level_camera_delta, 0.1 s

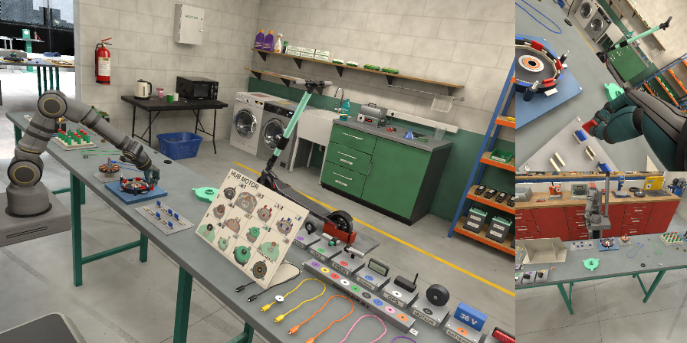R -372 658 1459, 3 100 3, 55 -5 83, 0, tips 13 34 105, 19 46 106, 7 46 105. Base. Camera 773, 5 34 94, 99 -15 0

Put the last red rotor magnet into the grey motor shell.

R431500548502492500500t503520491i498489496m498489494
